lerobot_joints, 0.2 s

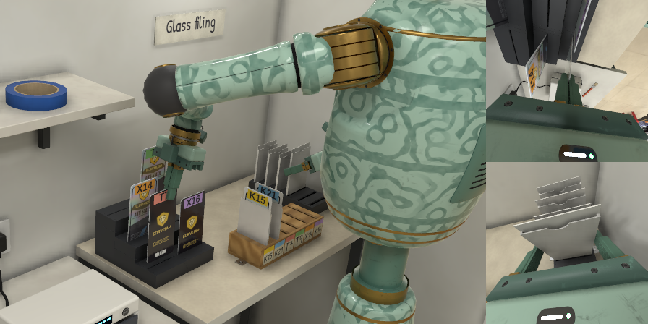R joints -2 -5 20 86 45 -37 142, 475 -309 111, 84 5 -54, 6 -100 1, 93. L joints 69 40 -98 96 95 -101 6, 419 256 204, -1 26 -97, -100 -5 0, 1. Torso joints 529. Base. Camera -607 1243 875, 59 -71 -38, -74 -67 10
{"right_j1.pos": -2.0, "right_j2.pos": -4.9, "right_j3.pos": 20.3, "right_j4.pos": 85.7, "right_j5.pos": 44.8, "right_j6.pos": -37.2, "right_j7.pos": 141.7, "right_grip.pos": 84, "left_j1.pos": 69.5, "left_j2.pos": 40.1, "left_j3.pos": -98.1, "left_j4.pos": 95.8, "left_j5.pos": 94.6, "left_j6.pos": -101.1, "left_j7.pos": 6.3, "left_grip.pos": 1, "t1.pos": 529.1, "forward.pos": 0.0, "left.pos": 0.0, "turn_left.pos": 0.0}

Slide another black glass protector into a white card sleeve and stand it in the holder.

{"right_j1.pos": -4.1, "right_j2.pos": -4.7, "right_j3.pos": 17.7, "right_j4.pos": 91.7, "right_j5.pos": 45.2, "right_j6.pos": -42.4, "right_j7.pos": 142.8, "right_grip.pos": 75, "left_j1.pos": 74.8, "left_j2.pos": 39.7, "left_j3.pos": -96.7, "left_j4.pos": 94.8, "left_j5.pos": 102.9, "left_j6.pos": -105.4, "left_j7.pos": 10.6, "left_grip.pos": 0, "t1.pos": 529.2, "forward.pos": 0.0, "left.pos": -0.1, "turn_left.pos": 0.0}
